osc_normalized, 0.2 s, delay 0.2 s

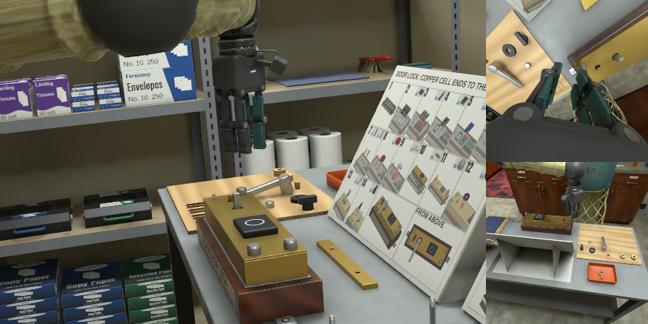R 657 -48 168, 0 0 -100, -73 -69 0, 28. Camera 509 -1206 381, 12 97 -21, 99 -14 -8

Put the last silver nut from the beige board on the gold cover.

[0.056, 0.121, -0.044, 0.006, -0.011, 0.553, 0.49]
